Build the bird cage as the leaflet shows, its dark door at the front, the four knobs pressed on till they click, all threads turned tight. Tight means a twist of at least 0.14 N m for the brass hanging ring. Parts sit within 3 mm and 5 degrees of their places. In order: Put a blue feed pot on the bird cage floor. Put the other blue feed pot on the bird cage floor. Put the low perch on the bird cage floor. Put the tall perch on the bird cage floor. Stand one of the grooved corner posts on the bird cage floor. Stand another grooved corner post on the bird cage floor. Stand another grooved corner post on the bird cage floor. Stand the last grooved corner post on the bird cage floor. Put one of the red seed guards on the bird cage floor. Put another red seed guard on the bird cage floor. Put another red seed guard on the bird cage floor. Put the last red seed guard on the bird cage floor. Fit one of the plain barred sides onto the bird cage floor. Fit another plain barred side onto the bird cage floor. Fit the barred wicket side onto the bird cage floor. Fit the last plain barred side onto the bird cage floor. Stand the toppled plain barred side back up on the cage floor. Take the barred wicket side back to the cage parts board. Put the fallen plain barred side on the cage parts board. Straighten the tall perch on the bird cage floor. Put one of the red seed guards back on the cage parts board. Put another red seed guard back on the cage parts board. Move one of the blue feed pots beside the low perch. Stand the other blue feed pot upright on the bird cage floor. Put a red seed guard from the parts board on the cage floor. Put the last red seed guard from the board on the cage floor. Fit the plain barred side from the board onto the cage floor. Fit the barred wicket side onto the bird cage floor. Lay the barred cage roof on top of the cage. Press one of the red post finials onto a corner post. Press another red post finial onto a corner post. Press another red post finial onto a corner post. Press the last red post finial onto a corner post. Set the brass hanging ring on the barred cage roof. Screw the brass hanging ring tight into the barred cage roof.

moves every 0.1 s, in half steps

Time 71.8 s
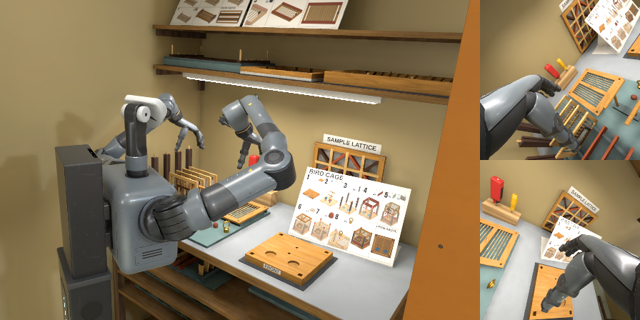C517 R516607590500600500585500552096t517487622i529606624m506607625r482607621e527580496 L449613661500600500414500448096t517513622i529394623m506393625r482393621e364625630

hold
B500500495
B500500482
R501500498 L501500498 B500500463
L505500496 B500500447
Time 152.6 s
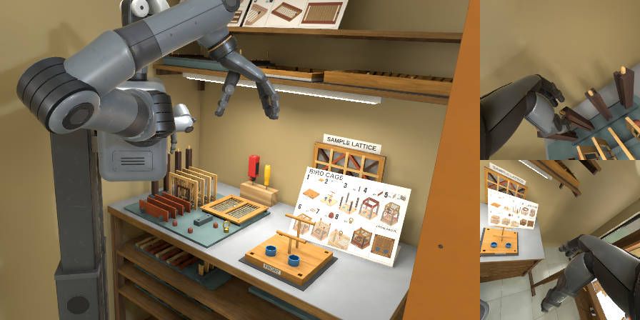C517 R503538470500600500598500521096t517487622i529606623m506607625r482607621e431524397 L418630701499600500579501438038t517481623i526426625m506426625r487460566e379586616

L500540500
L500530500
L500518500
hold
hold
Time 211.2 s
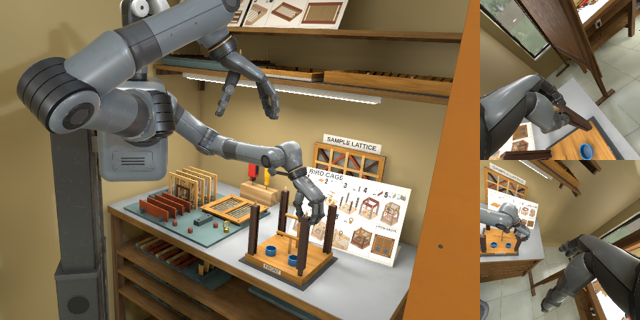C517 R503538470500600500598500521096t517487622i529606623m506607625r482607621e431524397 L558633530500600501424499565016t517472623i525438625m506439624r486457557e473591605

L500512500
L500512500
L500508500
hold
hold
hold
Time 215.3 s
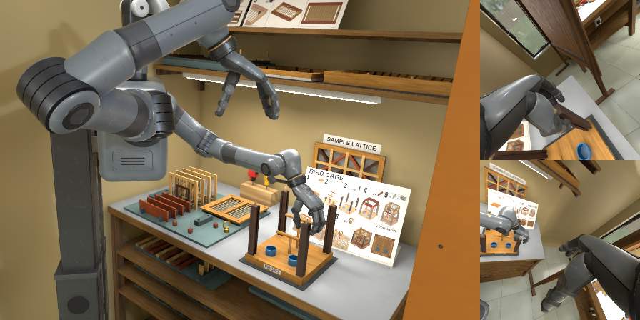C517 R503538469500600500598500521096t517487622i529606623m506607625r482607621e431524397 L558639530500600501424499565038t516481624i526426625m506426625r487458563e472593604

L500500500r500501504
L500490500
L500470500
L500460500
L500464500
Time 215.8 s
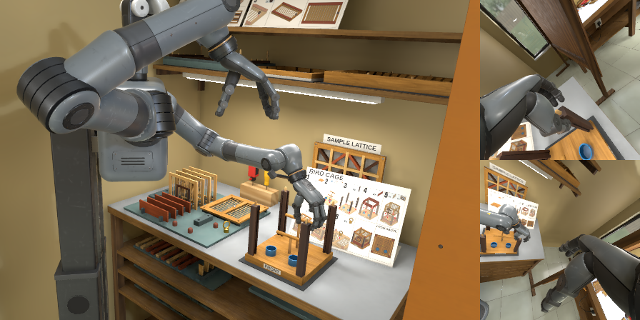C517 R503538470500600500598500521096t517487622i529606623m506607625r482607621e431524397 L558634530500600501424499565038t517481624i526426625m506426625r487459566e472592604

L500474500
L500488500
hold
hold
L494480505500502500500t500494500i499506500m500506500
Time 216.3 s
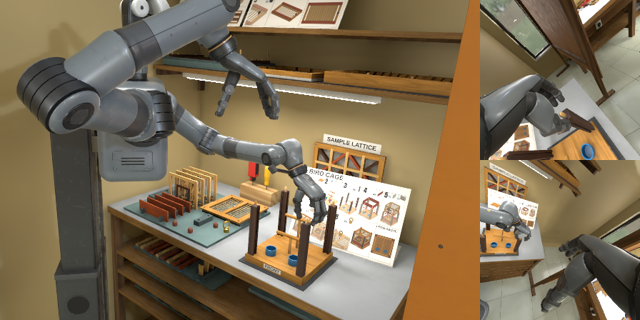C517 R503538469500600500598500521096t517487622i529606623m506607625r482607621e431524397 L558631530500600501424499565038t517481624i526426625m506426625r487459566e473591605

L484460515498504499500t500489500m500511500
L465454537497510498500t500495500i499506500m500505500
L445458557496516495500t500496500i499506500m500505500
L430468570495520494500t500501500i500502500m500501500
L424480576492520494500t501492498i500504498m500505498r500500499
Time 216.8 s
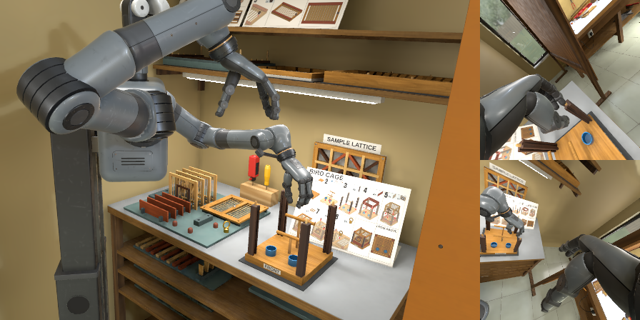C517 R503538469500600500598500521096t517487622i529606623m506607625r482607621e431524397 L547620541504600498432504573022t517473624i525435625m506435625r487459566e463588619

L424490576492522497500t500499500i500502500m500501500r500500501
L422496574494522498500t501496499i500504499m500502499r500501500
L421500573494522498500t501489497i499507499m500505499r500500498
L419504572494522498500t500500501i500499500m500500501r500501500
L419506572494522498500t500498500i500501500m500501500r500499500
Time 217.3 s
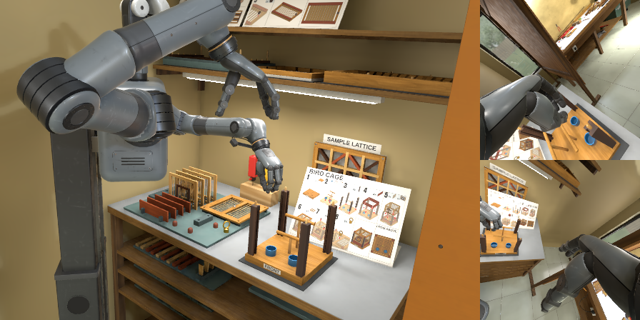C517 R503538469500600500598500521096t517487622i529606623m506607625r482607621e431524397 L526619562507599490448512584007t518464622i525441624m506440624r487460565e437579635

L419508572494522498500t499506502i500496501m500497501r500500501
L418512571496524499500r500500501
L418516566497524500500
L418518566497524500500
L418520564497524500500t500501500i500499500
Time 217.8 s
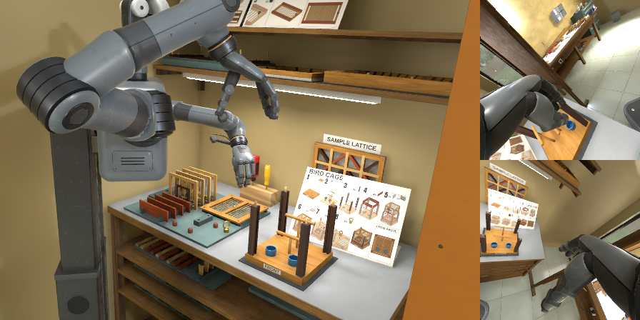C517 R503538470500600500598500521096t517487622i529606623m506607625r482607621e431524397 L504622580506599485467517593016t517469624i525437625m506437624r487460567e413565641

L418524564499524502500
L417526565498524503500e448468493
L418528564499524502500
L418532564500526503500
L417536561500528503500
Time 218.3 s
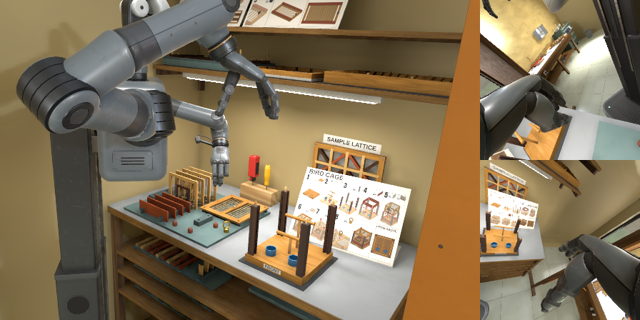C517 R503538470500600500598500521096t517487622i529606623m506607625r482607621e431524397 L481629597502598482489518598017t517470624i525436624m506437624r487460567e398558639

L417536558502528501500
L417538558503526502500
L417540558504528501500e474486491
L417540555504530501500e482482494
L415540554506528502500
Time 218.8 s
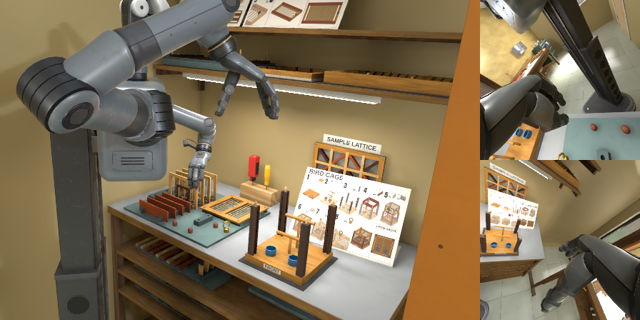C517 R503538470500600500598500521096t517487622i529606623m506607625r482607621e431524397 L458639613498599484515516598017t517470624i525436625m506437624r487460567e389555635

L415542554506530502500
L415542551506530499500
L415542551507530498500
L413544550508530499500e483482492
L414546548508532499500
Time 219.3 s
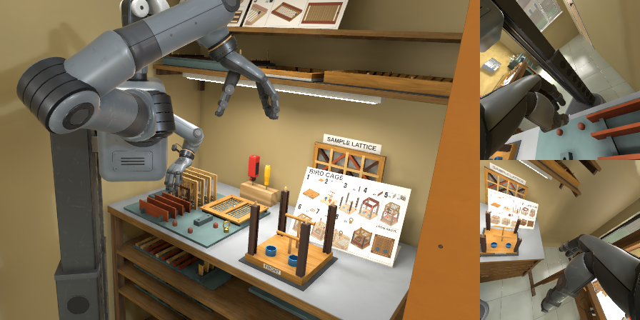C517 R503538470500600500598500521096t517487622i529606623m506607625r482607621e431524397 L435651627496599491542510590017t517470624i525436625m506437624r487460567e384552633

L417550545507530498500
L426554540507526498500
L439554532507522498500
L463548520506514499500
L487538508
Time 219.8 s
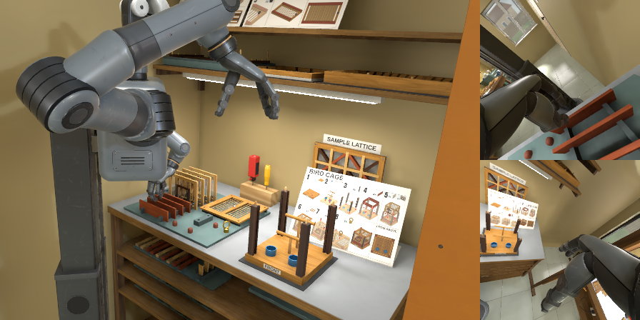C517 R503538470500600500598500521096t517487622i529606623m506607625r482607621e431524397 L417664636497600496561505579017t517470624i525436625m506437624r487460567e381554631

L499520502
L500506500500500500500
hold
hold
hold
